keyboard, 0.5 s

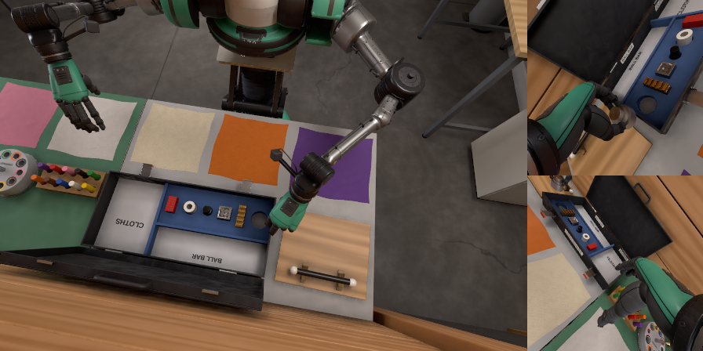R -443 628 425, 0 100 0, 27 0 -96, 96, tips 15 -12 123, 21 106 124, 4 106 125, -13 107 122, -28 104 102. L 55 757 151, 1 100 0, 62 -1 79, 31, tips 15 -22 124, 24 -69 126, 5 -68 125, -10 -43 55, -22 -42 51. Base. Camera 1687, 1 94 35, 100 -1 0

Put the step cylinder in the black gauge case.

L> a46 f31 w12 x15
